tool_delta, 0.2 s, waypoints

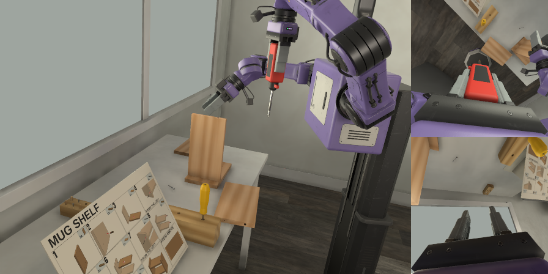R 31 322 1194, -69 71 -15, 18 -2 -98, 44. L 213 126 989, -1 100 1, -22 -1 97, 46. Base. Camera 1458, 3 34 94, 100 -7 0

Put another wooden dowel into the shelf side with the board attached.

R500501500500500500500 L501499499500500500490 B547502565
